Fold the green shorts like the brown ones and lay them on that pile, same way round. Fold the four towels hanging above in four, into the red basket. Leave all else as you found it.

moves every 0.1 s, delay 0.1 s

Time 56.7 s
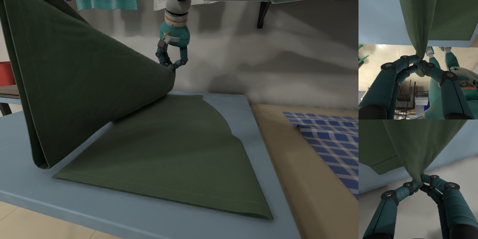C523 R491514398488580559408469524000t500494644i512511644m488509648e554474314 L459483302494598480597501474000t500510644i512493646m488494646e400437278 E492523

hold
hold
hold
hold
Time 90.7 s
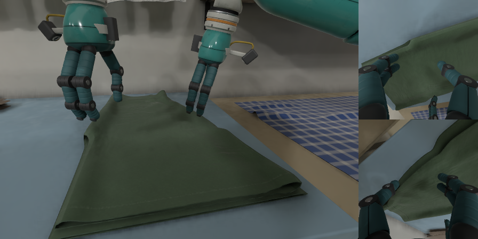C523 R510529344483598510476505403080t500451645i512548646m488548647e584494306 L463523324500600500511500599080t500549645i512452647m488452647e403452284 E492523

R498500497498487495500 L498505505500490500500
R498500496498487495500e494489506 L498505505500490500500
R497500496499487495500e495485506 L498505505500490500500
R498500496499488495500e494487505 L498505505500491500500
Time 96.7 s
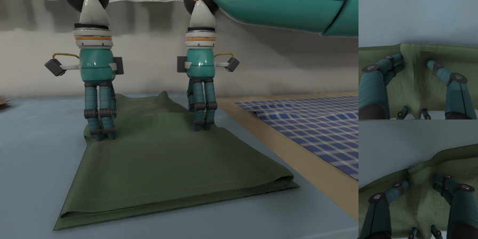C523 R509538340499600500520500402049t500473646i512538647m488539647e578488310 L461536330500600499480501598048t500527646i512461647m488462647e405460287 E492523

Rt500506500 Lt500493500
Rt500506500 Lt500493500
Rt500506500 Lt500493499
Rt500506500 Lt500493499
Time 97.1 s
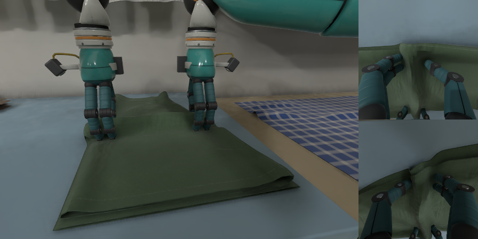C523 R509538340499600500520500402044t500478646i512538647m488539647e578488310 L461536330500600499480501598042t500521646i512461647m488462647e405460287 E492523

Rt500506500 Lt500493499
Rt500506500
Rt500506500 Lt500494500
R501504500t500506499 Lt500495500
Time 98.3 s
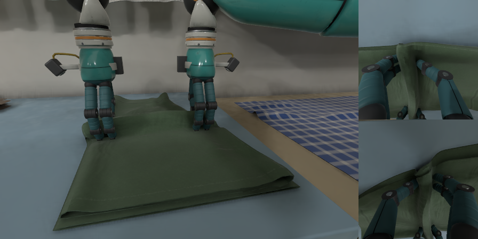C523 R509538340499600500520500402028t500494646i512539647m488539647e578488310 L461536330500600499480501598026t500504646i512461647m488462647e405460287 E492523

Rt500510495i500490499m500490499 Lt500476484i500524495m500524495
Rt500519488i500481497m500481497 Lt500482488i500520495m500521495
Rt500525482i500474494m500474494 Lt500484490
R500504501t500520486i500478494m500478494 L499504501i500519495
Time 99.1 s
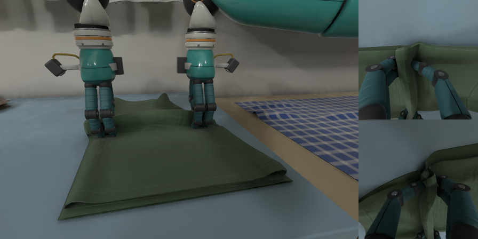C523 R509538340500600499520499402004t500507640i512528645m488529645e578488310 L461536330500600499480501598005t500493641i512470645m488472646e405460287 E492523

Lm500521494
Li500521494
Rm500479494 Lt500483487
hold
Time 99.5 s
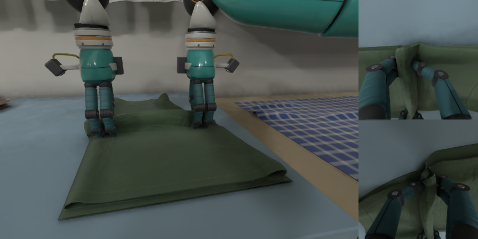C523 R509538340499600499520499402004t500507641i512528645m488528646e578488310 L461536330500600499480501598004t500492641i512470646m488471646e405460287 E492523

hold
L499504501501500501500
hold
hold
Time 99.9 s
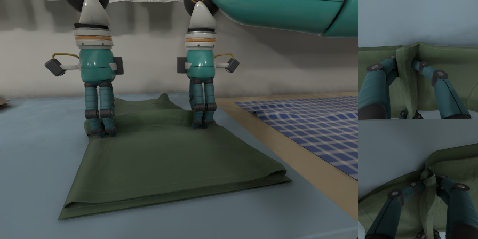C523 R509538340500600499520499402004t500507641i512528645m488528646e578488310 L461536330500600499480501598005t500493641i512471646m488472646e405460287 E492523

hold
Li500521494
hold
hold
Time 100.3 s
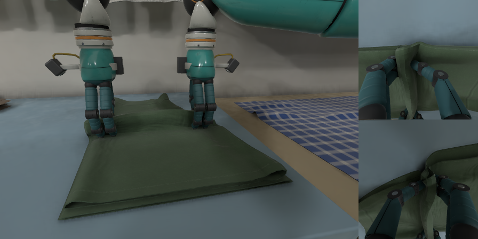C523 R509538340500600499520499402004t500507641i512528645m488528646e578488310 L461536330500600500480500598004t500492641i512470646m488472646e405460287 E492523

hold
hold
hold
Lt500482487
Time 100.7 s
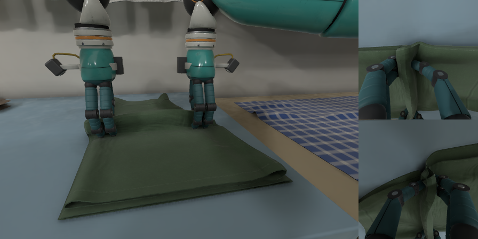C523 R509538340500600499520499402004t500507641i512528645m488528646e578488310 L461536330500600500480500598005t500493641i512471646m488472646e405460287 E492523

hold
hold
hold
hold
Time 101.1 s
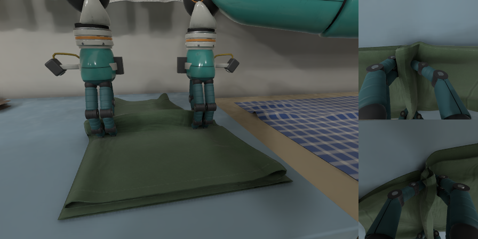C523 R509538340500600499520499402004t500507641i512528645m488528646e578488310 L461536330500600500480500598004t500492641i512470646m488472646e405460287 E492523

L499504500
hold
hold
hold
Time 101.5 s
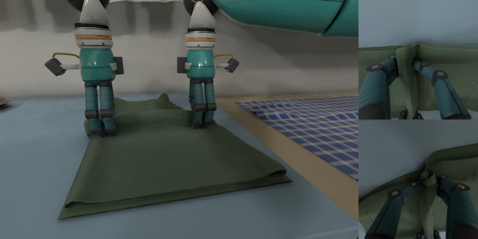C523 R509538340500600499520499402004t500507641i512528645m488528646e578488310 L461536330500600500480500598005t500493641i512471646m488472646e405460287 E492523

hold
hold
hold
hold
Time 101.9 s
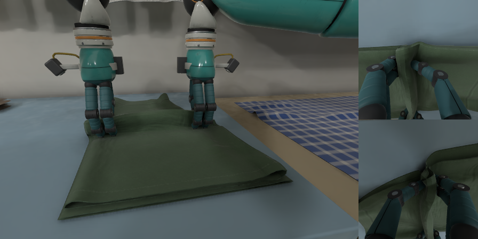C523 R509538340500600499520499402004t500507641i512528645m488528646e578488310 L461536330500600500480500598004t500492641i512471646m488472646e405460287 E492523

R500502500503500500500 L499503500502500500500
R500500500505500500500 L499502500504500501500
R501499500506501500500 L499500500506500501500
R501498500506501501500t500518487 L499498500506500501500
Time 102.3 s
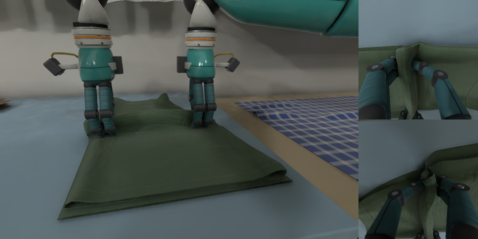C523 R509538339499600502520503402004t500507641i512528645m488528646e578488310 L461536330500600502480498598005t500493641i512471646m488472646e404459286 E492523

R500496501507500501500i500480494 L499497500507500501500
R500494501507500501500 L499496501507500502500i500521494
R500493500508500501500 L499495501508500502500
R500493499508500501500 L499494500508500502500
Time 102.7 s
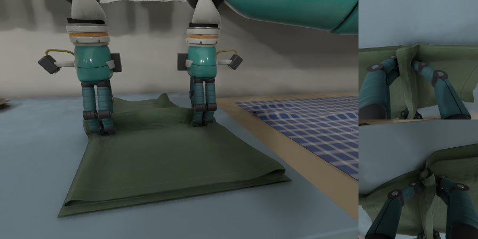C523 R509536340498599512520512403004t500507641i512527646m488528646e581487309 L461534330498599511480488597004t500492641i512471646m488472646e403457285 E492523

R500493500508500501500 L499494500508500501500
R499493500508500501500 L499493501509500501500
R499493500509500501500 L498493501509500502500
R499493500510500501500 L499493500509500502500m500520494
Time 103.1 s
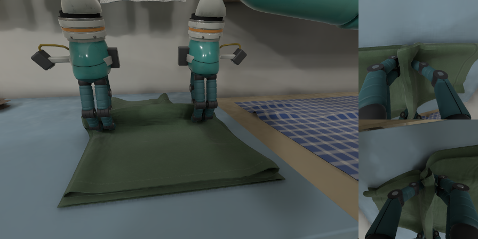C523 R508532340496597524519524405004t500507642i512527646m488528646e583487309 L461532330495597524481476595004t500493642i512472646m488473646e401455284 E492523

R499492500510500502500 L499493500510500502500
R499492500509500502500t500519486 L499493501510500502500
R499492501509501502500 L499493501509500501500i500520494
R499493501510501501500 L499492501509500501500e499495498
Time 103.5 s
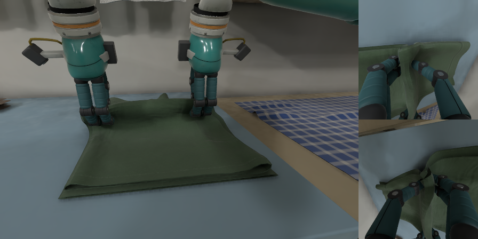C523 R508528340493592539518540410004t500506642i512527645m488528646e586486308 L460528331492592539482460590004t500493642i512472646m488473646e399453282 E492523

R499492501510500501500 L498492502510500502500t500482486m500521493e498495498
R499491502510500502500 L498492502510500502500e500497499
R499492502509500502500 L499492502510500502500e498499499
R499491502509500501500 L499491502509500502500e498498499
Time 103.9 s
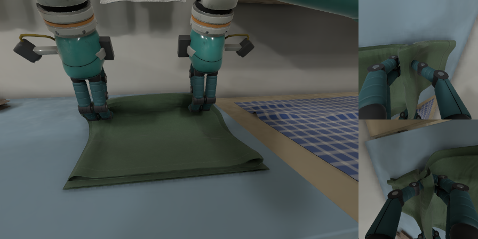C523 R507525341490585552516553417004t500506642i512527645m488527646e587486308 L459525332490585552483447583004t500493642i512472646m488473646e399451282 E492523

R499491502509500501500 L498492502509501502500e499499499
R499491502509500501500 L498491503509500502500e498498499
R499490502509500501500 L498491503508500501500e500497499
R498490503508500502500 L498491503508500501500
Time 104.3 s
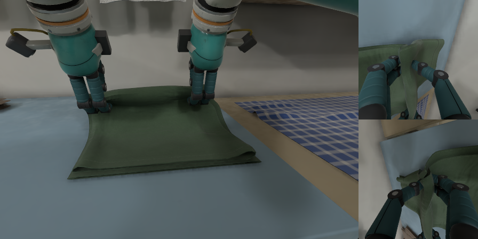C523 R506521342489578562515563424004t500506642i512527645m488527646e588485308 L459521333488578561485437576004t500493642i512472646m488473646e398451281 E492523

R498490503507500502500t500519485 L498490503508500501500
R499490503507501501500 L498490503507500501500
R499491504507501501500 L498490504506500501500
R498492504506500501500 L498491504506500501500
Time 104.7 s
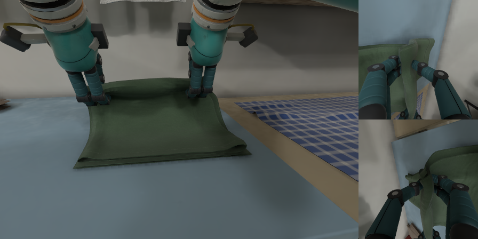C523 R506517343487570570513571431004t500506642i512527645m488527646e588485308 L458517334487570570486429569004t500493642i512472646m488473646e398450281 E492523

R499492503505500500500 L499492503505500501500
R499493502504500500500 L499494502504500501500
R499496502503500500500 L499496502503500501500
R500499501
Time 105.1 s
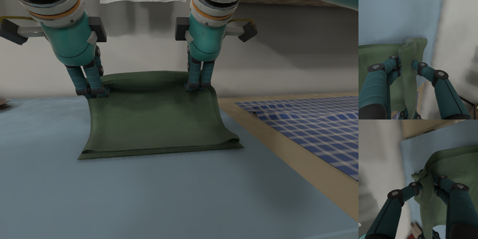C523 R505513345487564575512576437004t500506642i512527645m488527646e587484308 L457513336486565575487424564004t500493642i512472646m488473646e398450281 E492523

hold
hold
hold
hold
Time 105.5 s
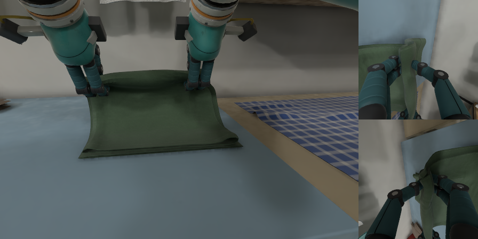C523 R505513345486564576512577438004t500506642i512527645m488527645e587484308 L457513336485564575488423563004t500493642i512472646m488473646e398450281 E492523

R500497501502500501500 L500497500501500500500
R500495501503500501500 L499494501503501501500
R499493502504500501500 L499492502504501501500
R499492503505500501500 L498492503505500501500
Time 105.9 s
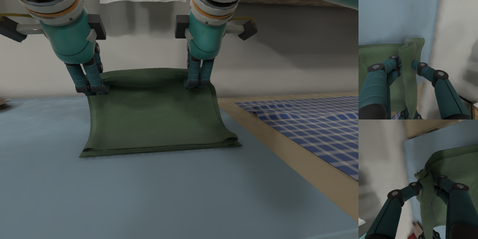C523 R505511345486561578512579440004t500506642i512527645m488527645e587484308 L457511336485562577489421561004t500493642i512472646m488473646e397449280 E492523

R499491503505500501500 L498490503506500501500
R498490503505500501500 L498489503506500501500
R498488504506500501500 L498488504506500501500
R498488504507500501500 L498488504506500501500e501494499
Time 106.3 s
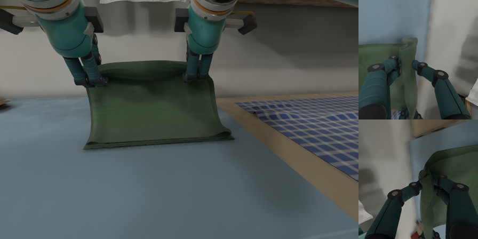C523 R504507347485555582510583446004t500506642i512527645m488527645e587483309 L456507338484555582490416554004t500493642i512472646m488473646e397449280 E492523

R498487505507500501500 L498487505507500501500
R498486505507500501500 L497486506507500501500
R498485506507500501500 L497485506507500501500
R498484507507501501500 L497483507507501501500
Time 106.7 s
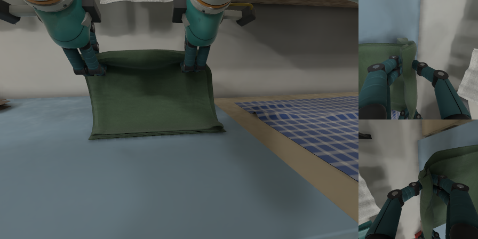C523 R503502349484547587509588453004t500506642i512526645m488527645e586482309 L455502340484548587492412547004t500493642i512473646m488473646e397447279 E492523

R498483507506501501500 L497483508506501501500
R497483507506501501500 L496483508506500501500
R497482508506500501500 L496483509506500501500t500481485
R497483508506500501500 L496483509506501501500e498494496
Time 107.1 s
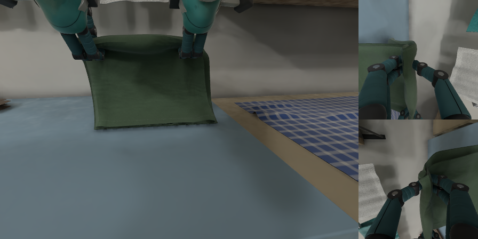C523 R501493353484538591506593463004t500506642i512526645m488527645e585479310 L454493344484538591493407537004t500493642i512473646m488473646e395446278 E492523

R498482508506501501500 L497483509506501501500e498492496
R498483507506501501500 L497483508505500501500
R498484507505500501500 L497484508504500501500
R498484507504500501500 L498483508504500501500
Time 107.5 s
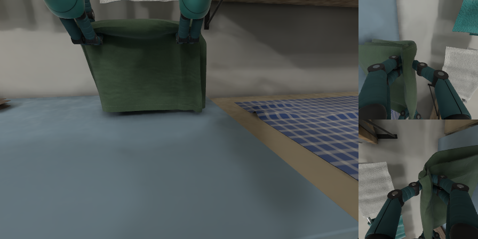C523 R500485356484530594505596471004t500506642i512526645m488527645e584476311 L452486348484531594495405530004t500493642i512473646m488473646e395442276 E492523

R498486507 L498486507503500500500
R498486506502500500500 L498487506502500500500
R499487505502500500500 L498488505502500500500
R500489505502500500500 L499489505502500500500
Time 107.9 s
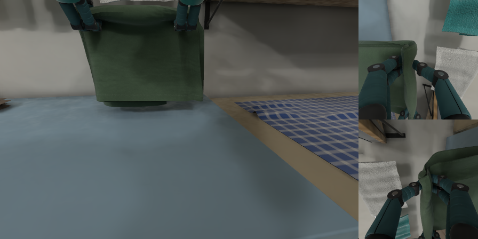C523 R499479359484526595504596474004t500506642i512526645m488527645e583474311 L452479351484527595496404526004t500494642i512473646m488473646e394441275 E492523

R500491505502500500500 L499490505
R500492504 L499491504501500501500
R500495502501500500500
R500498501 L499498500501500500500
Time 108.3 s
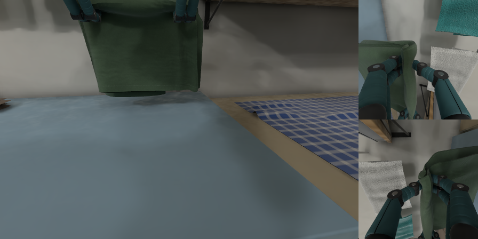C523 R499475361484524596504597476004t500506642i512526645m488527645e583472312 L451475353484525595496403525004t500494642i512473646m488473646e394440275 E492523

hold
hold
hold
hold
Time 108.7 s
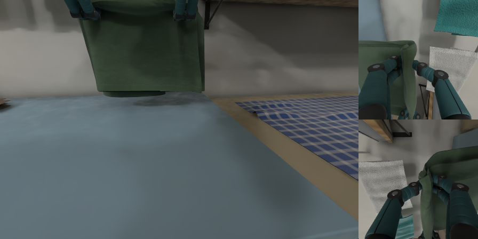C523 R499475361484524596504597476004t500506642i512526645m488527645e582472312 L451475353484525596496403524004t500494642i512473646m488473646e394440275 E492523

hold
hold
hold
hold
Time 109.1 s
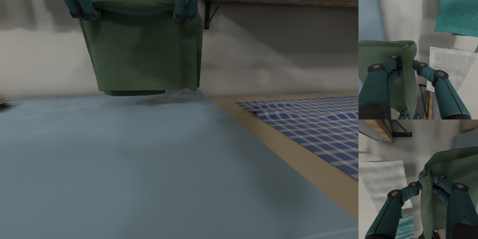C523 R499475361484524596504597476004t500506642i512526645m488527645e582472312 L451475353484525596496403524004t500494642i512473646m488473646e394440275 E492523

hold
hold
hold
hold
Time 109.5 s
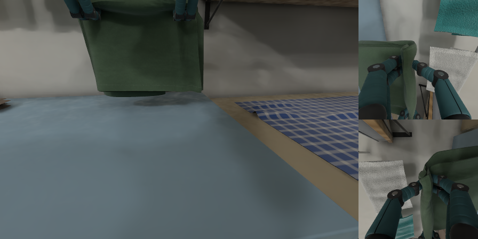C523 R499475361484524596504597476004t500506642i512526645m488527645e582472312 L451475353484525596496403524004t500494642i512473646m488473646e394440275 E492523

hold
hold
hold
hold
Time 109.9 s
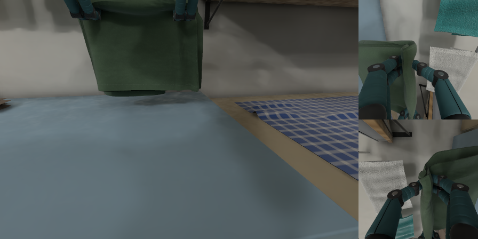C523 R499475361484524596504597476004t500506642i512526645m488527645e582472312 L451475353484525596496403524004t500494642i512473646m488473646e394440275 E492523

hold
hold
hold
hold
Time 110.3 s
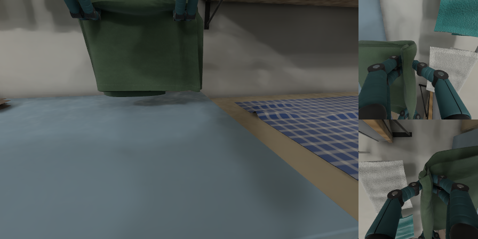C523 R499475361484524596504597476004t500506642i512526645m488527645e582472312 L451475353484525596496403524004t500494642i512473646m488473646e394440275 E492523

hold
hold
hold
B500501500
